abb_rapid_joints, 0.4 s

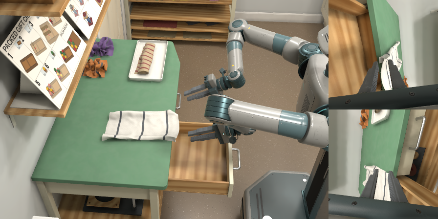R joints 81 48 -103 138 9 -87 8, 628 -206 880, 88 0 -47, -47 0 -88, 28. L joints 102 -2 -141 129 22 -103 61, 597 31 840, 94 0 -35, 35 0 94, 28. Torso joints 606. Base. Camera 587 1282 2195, 8 -72 -69, -100 -9 -2
T_ROB_R: MoveAbsJ [80.8,48.2,-102.8,137.6,8.9,-87.3,8.0], vmax, fine, tool0;
T_ROB_R: g_MoveTo 27.8;
T_ROB_L: MoveAbsJ [102.0,-2.0,-140.7,128.8,21.8,-103.2,60.9], vmax, fine, tool0;
T_ROB_L: g_MoveTo 27.8;
Set_torso [605.7];
Set_base [0.0,0.0,0.0];

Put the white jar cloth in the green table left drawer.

T_ROB_R: MoveAbsJ [71.5,40.2,-106.4,134.2,-8.1,-94.1,12.1], vmax, fine, tool0;
T_ROB_L: MoveAbsJ [102.0,-2.0,-140.6,128.8,21.8,-103.2,60.9], vmax, fine, tool0;
Set_base [0.1,-0.1,0.0];
